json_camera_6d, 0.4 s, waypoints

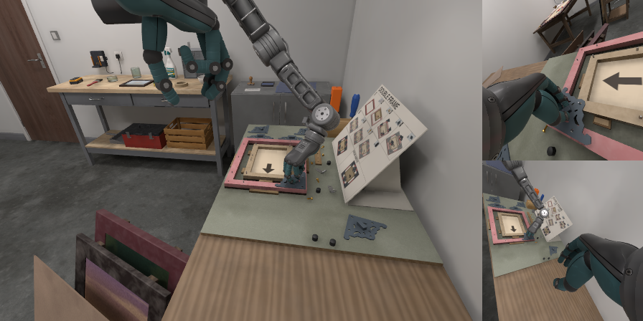R -67 -93 340, 5 86 52, 88 -28 38, 34, tips 15 22 124, 24 71 125, 6 71 125, -10 40 66. L 180 58 855, 5 86 51, 84 -31 44, 7, tips 15 -35 124, 23 -57 125, 6 -57 125, -10 -43 55. Base. Camera 1392, -5 -85 -52
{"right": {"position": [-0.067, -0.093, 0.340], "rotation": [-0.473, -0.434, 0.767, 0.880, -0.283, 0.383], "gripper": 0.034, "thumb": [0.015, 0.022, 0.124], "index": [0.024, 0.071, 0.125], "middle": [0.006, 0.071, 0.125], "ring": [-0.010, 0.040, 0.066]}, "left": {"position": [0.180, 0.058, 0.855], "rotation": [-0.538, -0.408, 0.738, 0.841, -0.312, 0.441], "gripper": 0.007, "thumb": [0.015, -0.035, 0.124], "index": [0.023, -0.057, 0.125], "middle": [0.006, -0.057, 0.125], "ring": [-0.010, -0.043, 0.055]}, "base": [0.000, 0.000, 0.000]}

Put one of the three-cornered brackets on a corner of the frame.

{"right": {"position": [-0.067, -0.093, 0.340], "rotation": [-0.473, -0.434, 0.767, 0.880, -0.282, 0.383], "gripper": 0.034, "thumb": [0.015, 0.022, 0.124], "index": [0.024, 0.071, 0.125], "middle": [0.006, 0.071, 0.125], "ring": [-0.010, 0.040, 0.066]}, "left": {"position": [0.180, 0.058, 0.856], "rotation": [-0.538, -0.408, 0.738, 0.842, -0.312, 0.441], "gripper": 0.020, "thumb": [0.015, -0.027, 0.124], "index": [0.024, -0.065, 0.125], "middle": [0.006, -0.065, 0.125], "ring": [-0.010, -0.042, 0.057]}, "base": [0.000, 0.000, 0.000]}
